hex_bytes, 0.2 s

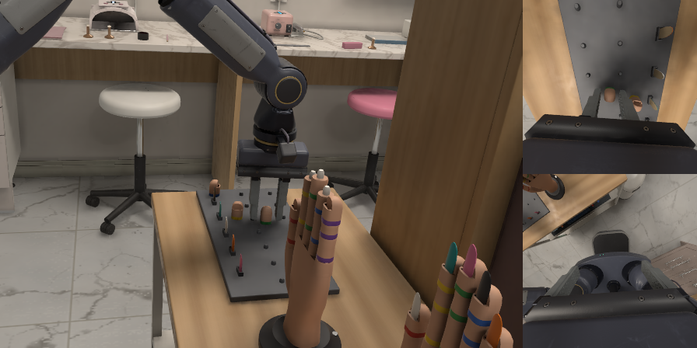R -202 50 373, 0 100 0, -18 0 -98, 110. L 51 462 876, 0 100 0, -100 0 -10, 31. Camera 493, 4 41 91, 100 -9 0

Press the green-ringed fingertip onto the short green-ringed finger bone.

8008008008008008000008037FA804800800800FEF
